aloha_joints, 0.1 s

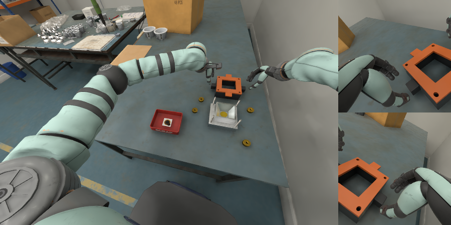R joints 97 54 -83 74 98 -43 54, 711 -131 71, -4 34 -94, 99 15 1, 40, tips 13 13 105, 18 65 106, 4 65 105. L joints 91 42 -67 78 75 -64 87, 698 44 72, 1 -33 -94, -100 -1 -1, 40, tips 13 -13 104, 18 -66 106, 4 -66 105. Torso joints 132. Base. Camera 217 32 463, 49 29 -83, 36 -92 -11
[1.580, 0.731, -1.176, 1.354, 1.304, -1.114, 1.518, 0.50, 0.013, -0.013, 0.104, 0.018, -0.066, 0.106, 0.004, -0.066, 0.105, 1.685, 0.944, -1.447, 1.289, 1.715, -0.756, 0.946, 0.49, 0.013, 0.013, 0.105, 0.018, 0.065, 0.106, 0.004, 0.065, 0.105, 0.132, 0.000, 0.000, 0.000]

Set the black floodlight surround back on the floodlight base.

[1.586, 0.705, -1.183, 1.343, 1.266, -1.147, 1.629, 0.51, 0.013, -0.013, 0.104, 0.018, -0.066, 0.106, 0.004, -0.065, 0.105, 1.694, 0.934, -1.465, 1.276, 1.674, -0.756, 1.029, 0.50, 0.013, 0.012, 0.105, 0.018, 0.066, 0.105, 0.003, 0.065, 0.105, 0.131, 0.000, 0.000, 0.000]
